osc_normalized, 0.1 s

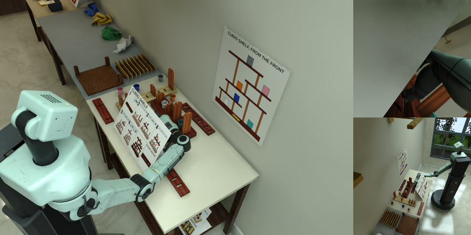R -64 719 869, -55 49 -68, -73 12 67, 80, tips 19 7 149, 31 106 150, 8 105 150, -14 48 80. Base. Camera 564 -245 2111, -33 61 -72, 86 50 4

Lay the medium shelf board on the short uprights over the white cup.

[0.000, 0.000, -0.003, 0.000, 0.000, 0.000, -0.38, 0.000, 0.000, 0.000, 0.000, 0.000, 0.000, 0.000, 0.000, 0.000, 0.000, 0.000, 0.000, 0.000, 0.000, 0.000]
